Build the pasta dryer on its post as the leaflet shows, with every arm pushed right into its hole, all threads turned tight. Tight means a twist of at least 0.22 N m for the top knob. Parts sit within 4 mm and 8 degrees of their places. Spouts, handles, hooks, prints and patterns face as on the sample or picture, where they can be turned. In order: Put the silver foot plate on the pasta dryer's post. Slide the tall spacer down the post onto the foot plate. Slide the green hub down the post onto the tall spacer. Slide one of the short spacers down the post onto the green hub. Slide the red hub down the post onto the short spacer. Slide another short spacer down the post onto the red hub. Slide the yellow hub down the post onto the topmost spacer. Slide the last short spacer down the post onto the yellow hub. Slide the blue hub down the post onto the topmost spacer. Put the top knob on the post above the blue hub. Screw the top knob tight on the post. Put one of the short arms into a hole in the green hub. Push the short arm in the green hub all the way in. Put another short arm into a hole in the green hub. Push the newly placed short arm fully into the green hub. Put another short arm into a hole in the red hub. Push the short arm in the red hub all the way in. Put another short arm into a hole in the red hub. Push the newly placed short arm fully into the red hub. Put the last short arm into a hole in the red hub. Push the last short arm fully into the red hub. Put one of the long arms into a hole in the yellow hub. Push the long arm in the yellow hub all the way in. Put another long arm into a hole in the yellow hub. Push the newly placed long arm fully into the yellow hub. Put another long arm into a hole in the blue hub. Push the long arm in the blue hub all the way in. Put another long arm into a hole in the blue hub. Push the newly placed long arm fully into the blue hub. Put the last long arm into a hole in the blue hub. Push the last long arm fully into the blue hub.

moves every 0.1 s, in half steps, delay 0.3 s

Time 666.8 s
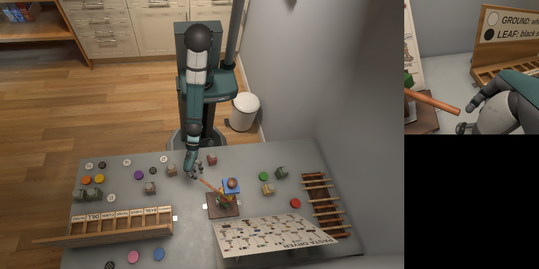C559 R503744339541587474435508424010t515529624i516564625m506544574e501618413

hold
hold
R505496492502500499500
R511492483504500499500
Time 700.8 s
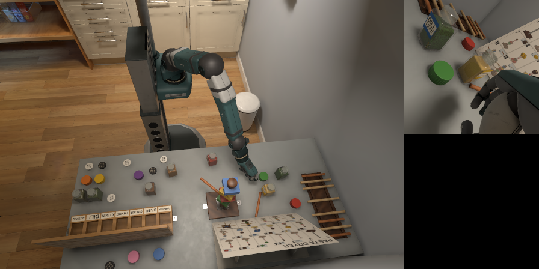C559 R566768342495600492568498426012t517526606i518563606m506543573e513646411

R515518400480472521500i500501501
R513516407483476517500t500500501
R513514418485478517500
R511512434488482513500
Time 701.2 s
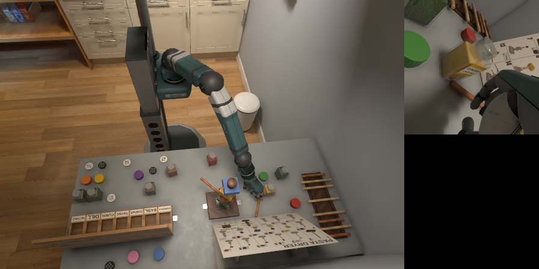C559 R569771321484596478581500441008t518530606i518562607m506543574e515661403

R509508451491486510500
R505502474
R501500491
R500500500497500499500
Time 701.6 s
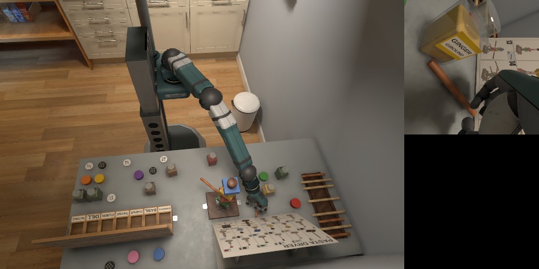C559 R571774306477592468588505452008t518530607i518564608m506544574e515679398

hold
hold
R512502498
R522504496500498500500
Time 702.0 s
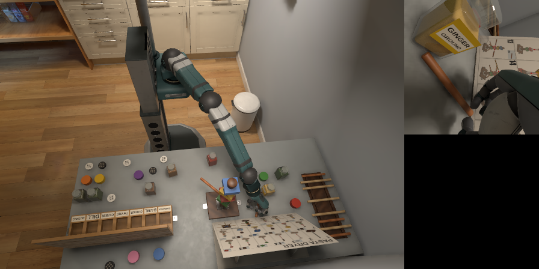C559 R572774302477590464589505455008t518530607i518564608m506544574e515684398

R523510500
R516516509500498500500
R512518515500498500500
R509518518500498500500
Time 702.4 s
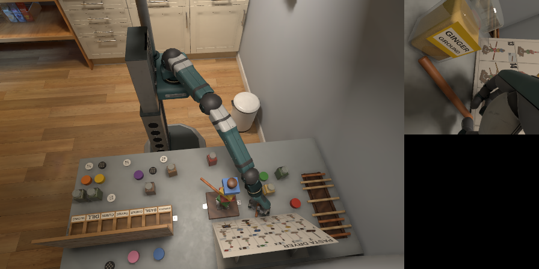C559 R575775302477591464590505456008t518530607i518564608m506544574e515687398

R509518518500498500500
R506514517500498500500
R504510511
hold
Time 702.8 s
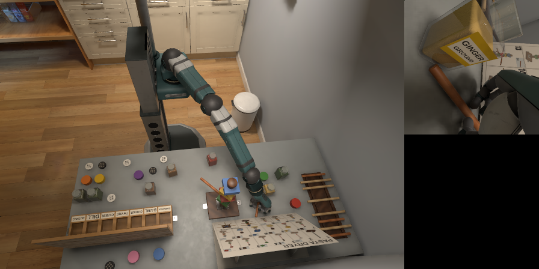C559 R577779304478591464590505457008t518530607i518564608m506544574e517690399

hold
hold
Rt500505500i500496501
hold
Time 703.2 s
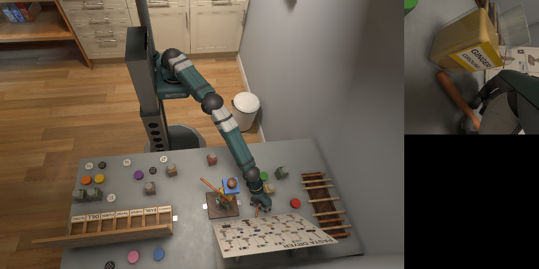C559 R578779306478591464590505458008t518530607i518563607m506544574e517689399

hold
Rt500498499i501496500
Ri501496500
Ri500496501
Rt500499500i500496501
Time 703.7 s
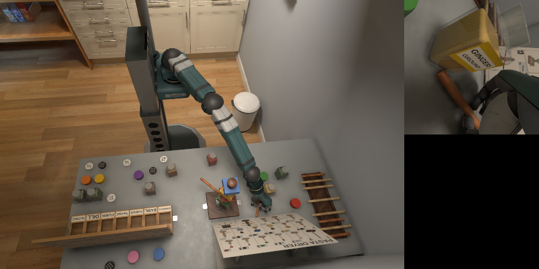C559 R578779306478591464590504458003t518534607i518560607m506544574e518689399

Ri500496500
Ri501495500
Ri500498500
Rt500502499i500499499
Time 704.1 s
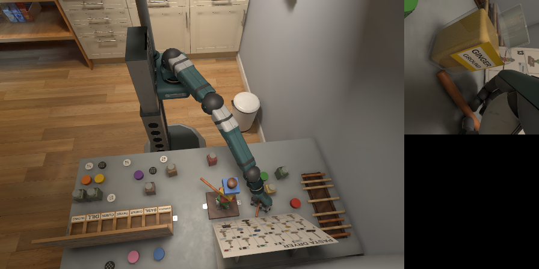C559 R578779306479591464590504458004t518531606i518557608m506544574e518689399

R494510500t500505498i500497498m500500497
Rt501506498i501496498
Rm500500497
Ri501495498m500500497
